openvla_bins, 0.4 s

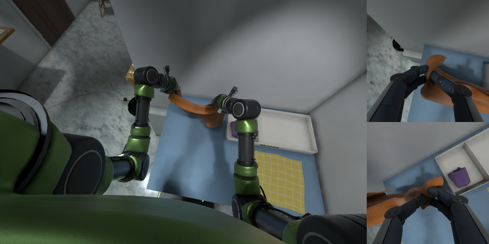R 185 -75 788, 12 2 99, 85 51 -11, 0, tips 0 -9 144, 12 8 146, -12 7 146. L -68 -170 835, 2 1 100, 100 6 -2, 2, tips 0 12 146, 12 -7 148, -12 -8 146. Base. Head 15 63. Camera 941, 0 -45 -89

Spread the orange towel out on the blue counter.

146 96 114 129 131 76 0 128 128 128 128 128 128 128 128 128 120 130 96 136 130 119 0 128 128 128 128 128 128 128 128 128 128 128 128 128 128
